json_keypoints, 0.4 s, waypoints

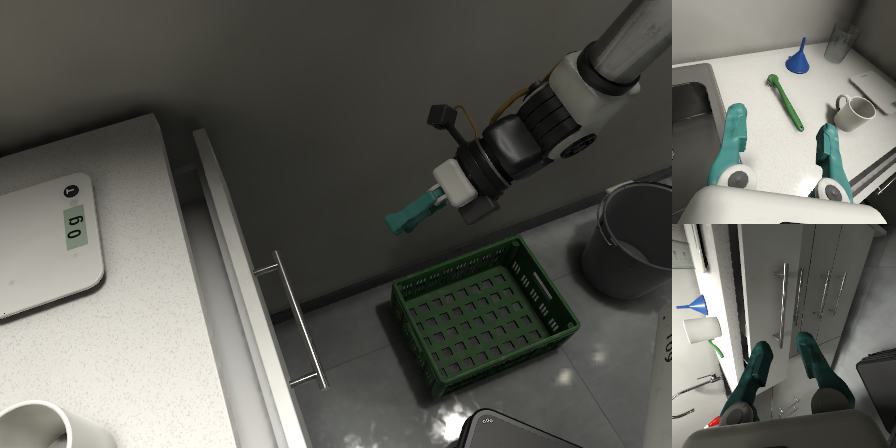R 429 -175 916, 61 52 -60, -18 -64 -75, 25. L 393 378 1150, 88 22 -41, 20 -97 -11, 72. Camera 354 131 1408, 25 -47 -85, -91 -41 -5
{"right": {"points": [355.2, -237.7, 987.6, 432.8, -160.8, 933.0, 424.6, -189.8, 899.3]}, "left": {"points": [287.1, 351.2, 1199.7, 402.2, 333.2, 1145.5, 384.1, 422.9, 1155.3]}}

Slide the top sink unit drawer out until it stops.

{"right": {"points": [411.4, -166.0, 936.0, 486.8, -90.9, 876.1, 466.2, -111.4, 841.5]}, "left": {"points": [287.8, 351.5, 1199.3, 402.9, 333.4, 1145.1, 384.8, 423.1, 1155.0]}}
